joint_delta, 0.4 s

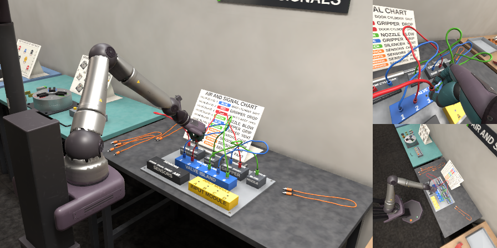R joints -38 51 -42 97 36 7 41, 661 32 999, 27 23 -93, 64 -77 0, 2, tips 15 35 124, 20 58 125, 6 45 63, -10 43 56, -22 42 51. Torso joints 780. Base. Camera -502 -912 1726, 69 60 -40, 66 -75 2

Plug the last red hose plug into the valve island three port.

R437576415497607482645499t506523491i500478490m500500500r500499500l501500500 B500500500
